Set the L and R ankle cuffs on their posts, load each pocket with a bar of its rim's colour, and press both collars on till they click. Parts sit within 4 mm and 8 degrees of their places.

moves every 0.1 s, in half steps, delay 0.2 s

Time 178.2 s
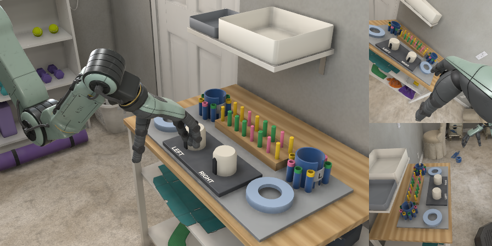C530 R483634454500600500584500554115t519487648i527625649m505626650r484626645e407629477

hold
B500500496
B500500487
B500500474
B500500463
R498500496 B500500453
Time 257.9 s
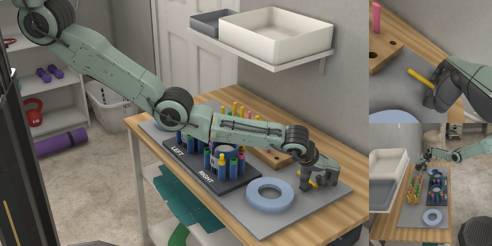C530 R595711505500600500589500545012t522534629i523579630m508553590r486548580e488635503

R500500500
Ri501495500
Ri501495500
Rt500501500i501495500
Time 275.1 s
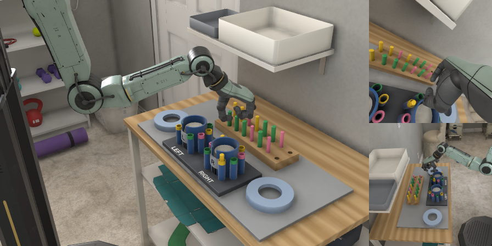C530 R536669541499600500597500524010t522535629i523577631m508553589r486548580e424630520

Rt499460513i498536510
Rt498469504i500527500
Rt498483499i501512498
Rt498493498
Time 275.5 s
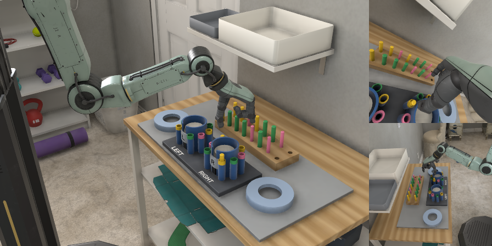C530 R536669541499600500597500524067t522499650i519618650m508553589r486548580e424630520

Rt499497499
Rt499502501i500499501
R510502501500494500500t500506501i500495501
R520504502500490500500t500509501i500491502
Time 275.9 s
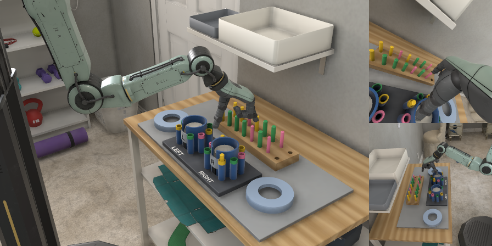C530 R536669541499600500597500524082t520488648i520625648m508553589r486548580e424630520

R526504502500488500500t501511501i500491501
R526504502500486500500t500508500i499493499
R526504502500486500500t500506500i500498498
R524506503500486500500t500503498
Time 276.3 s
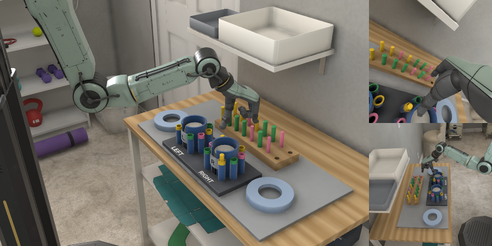C530 R540670542499600500595501532064t520498649i520610652m508553589r486548580e428629520

R524504503500486500500t500502498i500498499
R524504503500488500500t500505500i500494500
R526504502501488499500t500508500i500491500
R524506503501486499500t500511500i500489500
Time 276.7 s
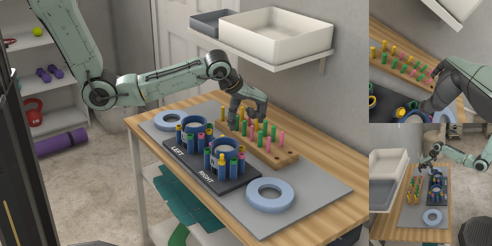C530 R545671542499600500591501542057t520504649i520608650m508553589r486548580e435627520

R524506503500486500500t500510500i500489500
R524506503500486500500t500510500i500489500
R527504503500486500500t500510500i500490500
R527504503500488500500t500509500i500489500
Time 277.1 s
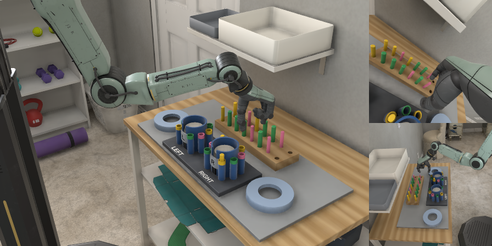C530 R551672543499600500586501551039t520515649i520594650m508553589r486548580e442625519

R524504503499488499500t500510500i501489500
R524504503500486497500t500510500i501494500
R526506502501486499500t500510500i501494500
R526508502500488500500t500502499i500495499r500500499
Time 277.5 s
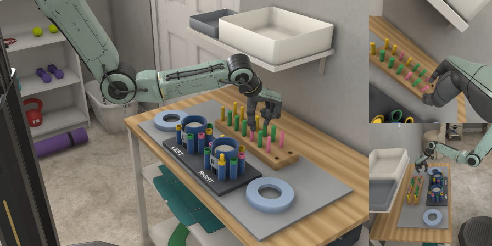C530 R557673544499600499580501560020t520527649i520581650m508553589r486548580e449622519

R521510503500488500500i500498500r501500500
R519514503500490500500t500502500i500499500
R514518502500492500500t500503500i500498500
R511522502500494500500t501508499i501492498m500500497r500501497
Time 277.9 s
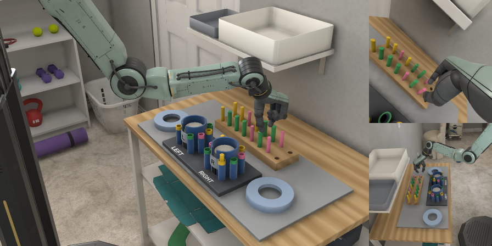C530 R562676544500600500574501568014t520532648i521577650m508553589r487548580e457618519

R507522501t500501500i500501500m500500501r499500500
R503522500501498499500i500499500m500500501
R501524499t500503500i500497500m499500500r499500500
R500526500t500501500i500500501m499500500r500500501
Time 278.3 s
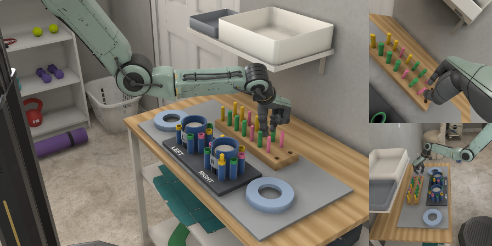C530 R564680544499600500571501570007t520537648i521574650m508553589r487548579e461616519

R500526500t500502500i500499500r501500500
R500526500i499503500m500500501
R500516500
hold
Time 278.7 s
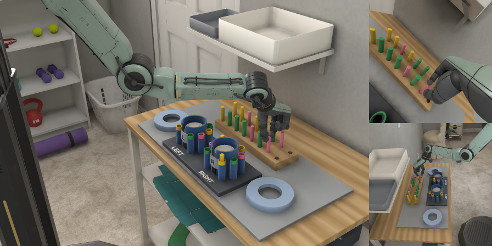C530 R564686544500600500571500571006t520538648i521573650m507553589r487548579e462615518

Rt499500500
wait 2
Rt500503500i500498500r499500500
R500502500t500504500i500497500
Rt500504500i500497500
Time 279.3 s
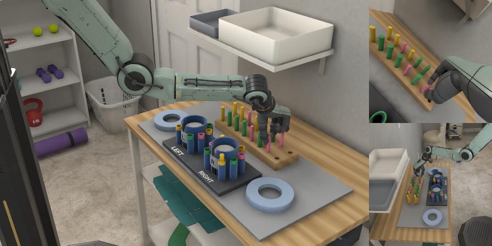C530 R564688544500600500571500571006t519538648i521574650m508553590r487548579e462615518

Rt500504500i500496500
Rt500503500i500496500
Rt500499500i500501500
Rt501504499i501496499m500500499
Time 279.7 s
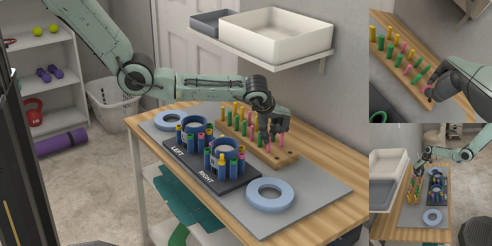C530 R564688544500600500571500571001t519542649i521571650m508553590r486548579e462615518

R500500500t501509497i501492497m500500496r500500497
R500494500t501512496i502488496
R500484500m500500496r500500496
R500462500t501511497m500500496r500500497
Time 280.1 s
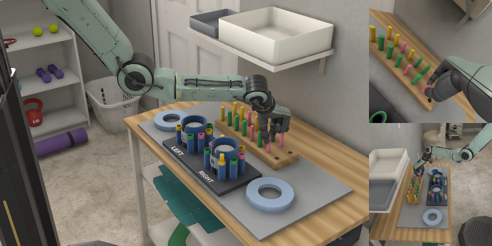C530 R564688544500600500571500571000t520543648i522569650m508553587r486548578e462615518

R497442497r500500497
R482434484499494501500m500500496r500501497
R463436469499486501500m500500496r500501497
R447434454500480500500
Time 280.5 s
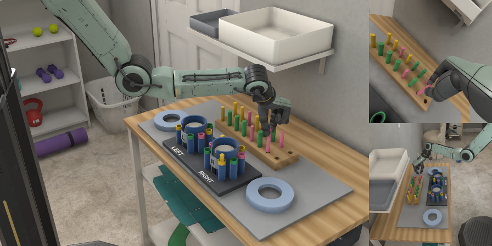C530 R564678544500600500570500571000t519544648i522569650m508553583r486548574e460616518

R435432444501474501500m500500497r500501497
R428438437500470503500m500500497r500501497
R426448436500470503500
R438470446500476503500t502511496m500501498r500501498
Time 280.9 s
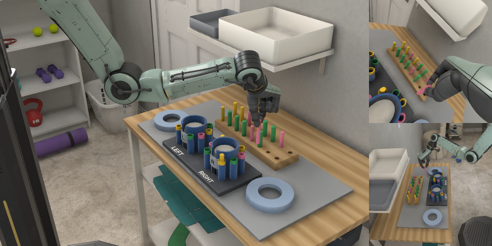C530 R551663533501600500558499582000t519544648i522569650m508553579r486550570e454620514

R457490464500482503500
R478500483499488504500
R494502495
R501500499
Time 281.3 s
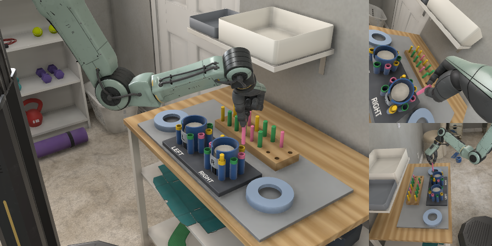C530 R539658523501600500544500590000t519544648i522569650m508554576r486551568e449622510

hold
hold
hold
R495520490506500497500
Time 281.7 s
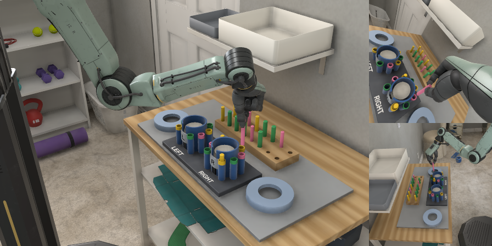C530 R539658523500600499543501590000t519544648i522569650m508554576r486551568e449622509

R492536482510500495500
R492536485
R497528494
R500532500
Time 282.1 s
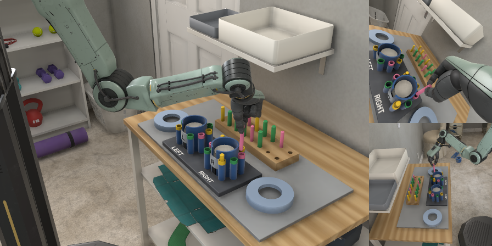C530 R538663521502600504543496590000t519544648i522569650m508554576r486551568e447622508

R501540501
R500554500
R497562500
R499558499
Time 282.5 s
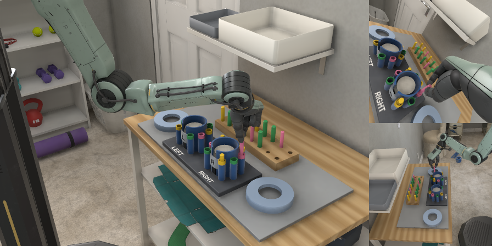C530 R538671520501600504543496590000t519544648i522569650m508554576r486551568e446623508

R500544500
R500524500
hold
hold
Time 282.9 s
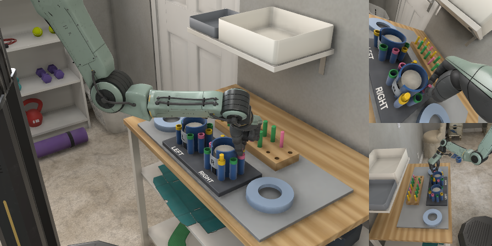C530 R538683520501600504543496590000t519544648i522569650m508554576r486551568e446623508

R500500500t502508498i501492498r500501500
R500502500t501503499i501497499r500501500
Rt500499500i500501500r500499500
R500498500r500499500
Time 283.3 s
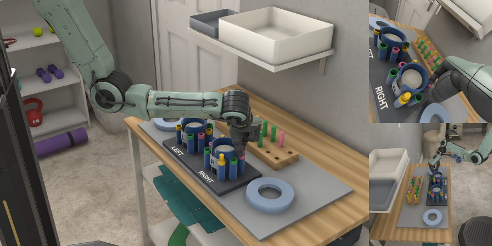C530 R538683520502600504543496590000t520544648i522570650m508554576r486552568e445623509

R500482500t500499500
R504464504501502499500t500501500
R521452519500508500500t500499500i500501500
R541454535499516501500t500495500i499504500m500500502r500499503
R566474555499524501500i499505500m500498508r500499506
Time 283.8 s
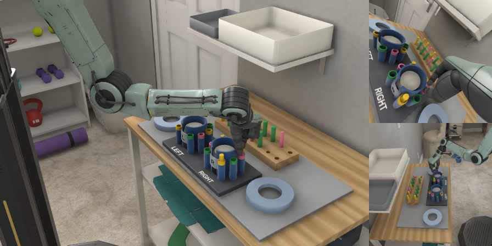C530 R539679521502600504543495590001t519542648i522571650m508554576r486551568e445623509

R584496568499530501500t500495500i499504500m500499505r500499506
R591504575499532501500m500499508r500499507
R593506576499534501500m500500507r500499506
R590506576497534500500t500499501
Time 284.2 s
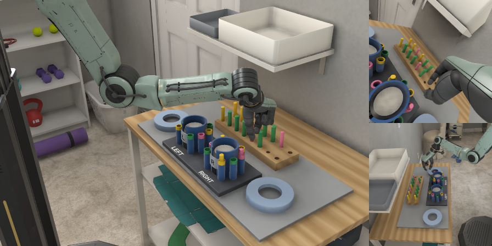C530 R552673532501600502558497581007t519537648i521575650m508553582r486550573e453620512

R586508572496534499500r500500503
R565528554499526499500i500501500m500500501
R540548534500514497500t501502500i500499500m500500501
R518548513500506497500t501504499i500498499
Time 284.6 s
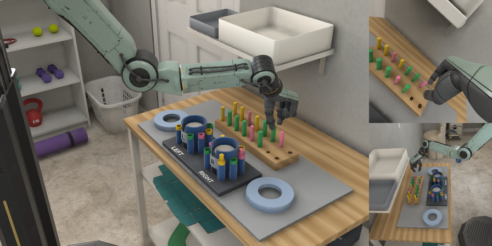C530 R572675548499600500577501564009t519535649i521576650m508553589r486549579e467612521

R504536501t501508498i501493498m500500498r500500497
R497530497t500501500i500501500m500500501r501500500
R499524499t500503500i500498500m500500499r500500499
R500514500t500506499i500495499m500500497r500500497
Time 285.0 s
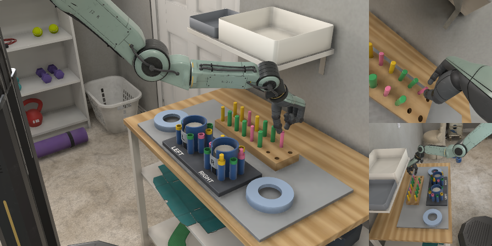C530 R577684552499600500581501559004t520539648i521574649m508552589r486549579e473607523

Rt501510497i501490497
Rt499495501i499503501m500500502r500500502
Rt499493501i499505502m500500503
Rt499492501i499506502
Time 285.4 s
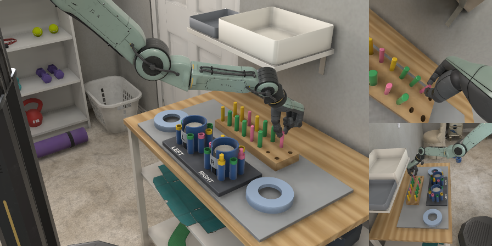C530 R577687552500600500581500559000t520543648i522571649m508553586r486549576e473607523

Rt500497501i500502501m500500501r500500501
hold
Rt500502500i500499500
hold
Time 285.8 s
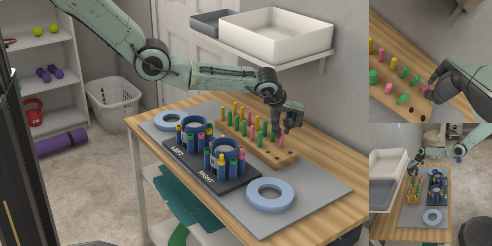C530 R577687552500600500581500559009t519536649i521576651m508552589r486549580e473607523

hold
hold
R500502500t500502500i500496500
Rt501505500i501493500
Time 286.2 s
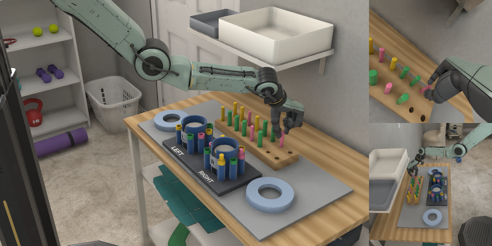C530 R577687552500600500581500559007t519537649i521575651m508552589r486549580e473607523

R501502501t500505500i501493500
Rt500505500i501493500
Rt500501500i500497499
Rt501506498i501493497m500500499r500500499
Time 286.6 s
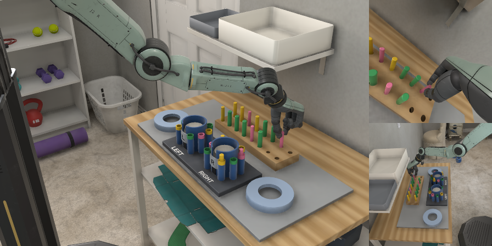C530 R577688552500600500581500559001t520541649i521570651m508552590r486549580e474606523

Rt501511496i502489495m500499496r500500496
R500498500t501514495i502487495
R499492499m500500496r500500496
R499484499i502487496m500500496r500500497
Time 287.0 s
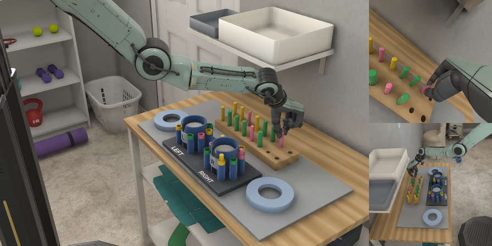C530 R577688552500600500581500559000t519542649i522568650m508552588r486549578e474606523

R500464500m500500496r500500497
R497442500m500500496r500501497
R479440497
R459448495t502512496m500500496r500501497
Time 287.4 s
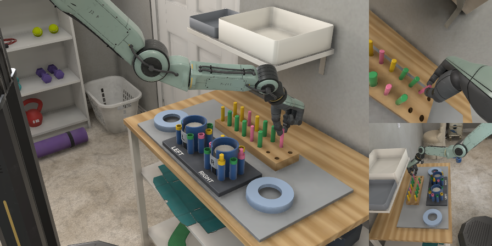C530 R577684552500600500581500559000t519543648i522568650m508552583r486549574e472608523

R440456489500498500500
R428462484500496500500m500501497r500501497
R420466481499494501500
R413466480500494503500
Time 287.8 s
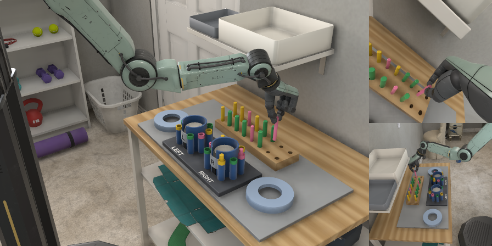C530 R569671551501600500581499559000t519543648i522568650m508552578r486550570e462615522

R407464478500494503500m500501498r500501499
R398464475500494503500
R391466474500494503500
R388476471500494503500
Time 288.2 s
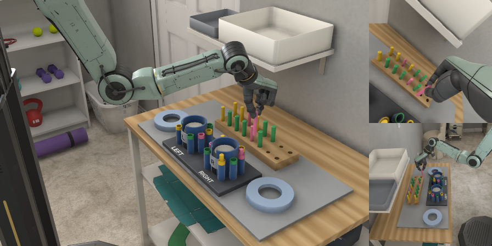C530 R550663547501600500578499562000t519543648i522568650m508553577r486551568e445624520

R391488471500494503500
R413498480500494503500
R441502487
R471504493
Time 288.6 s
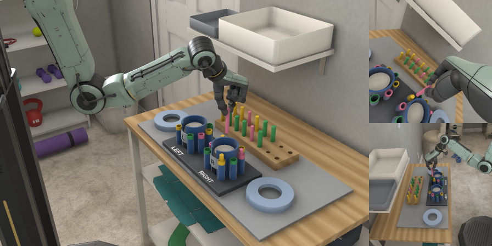C530 R526658541501600500575499566000t519543648i522568650m508554575r486552568e425629518

hold
R500502500
R500500500499498501500
hold
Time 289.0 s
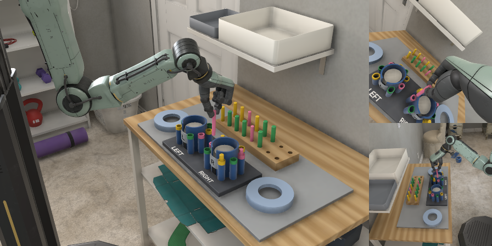C530 R518658539501600500574499567000t519543648i522568650m508554575r486552568e418630517

hold
hold
hold
hold
hold
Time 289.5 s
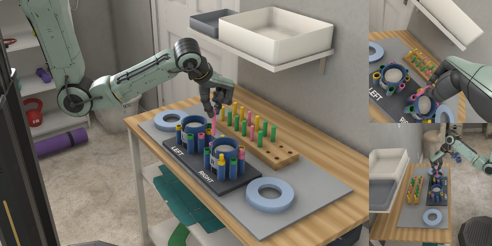C530 R518658539500600500574500567000t519543648i522568650m508554575r486552568e418630517

R493518493505500494500
R485534487511500491500
R488536489508500494500
R496528496
R500532500
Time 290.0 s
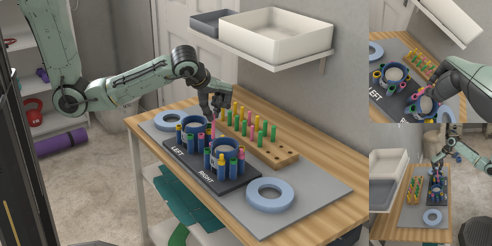C530 R517662538503600504574495567000t519543648i522568650m508554575r486552568e414631517

R501540501
R500554500500502500500
R500562500499504499500
R497558500
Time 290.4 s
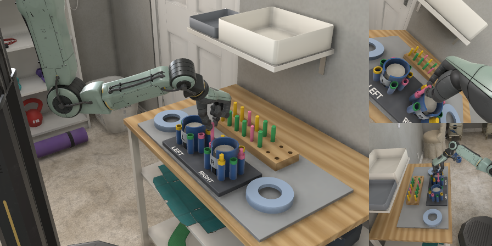C530 R516670537504600505574494567000t519543648i522568650m508554575r486552568e411631517

R499546501t503512497
R500524500
hold
hold
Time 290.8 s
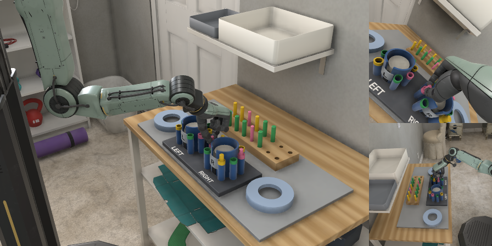C530 R516682537505600504575494566000t519543648i522568650m508554575r486552568e409631518

R500500500
Rt502509498i502490497
R500502500t500503499i500497499
Rt500499500i500501500
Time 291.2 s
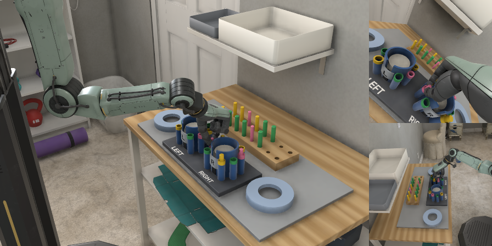C530 R516683537505600504575494566000t520542648i522568650m508554575r486552568e408631518

hold
R500500500t500499500
R500482500t500499500i500501500
R504462501
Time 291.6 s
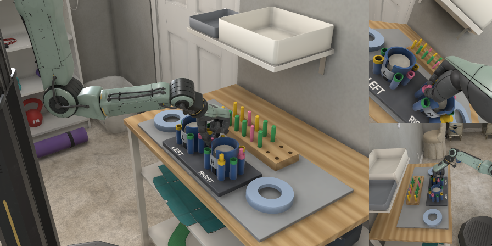C530 R516683537505600504575494566002t520541649i522570651m508554575r486552568e408631518

R522452509501502501500t500496500i499505500m500500501r500500501
R543454518500506503500t500493500i499509500m500500502r500498505
R572474528497512503500m500499509r500499506
R594496537497514503500t500497500m500499506r500499506
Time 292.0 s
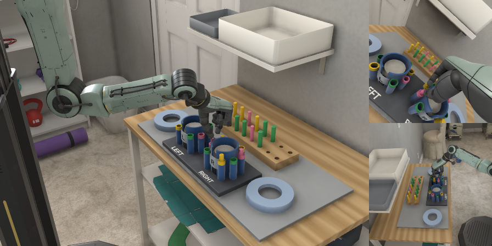C530 R519675538505600504576494565006t519538649i521572651m508554576r486552568e411631518

R603504542497514503500m500499509r500499506
R603504542497516503500i500500499m500500506r500498505
R601506541499516501500m500500506r500499504
R595512538499514501500
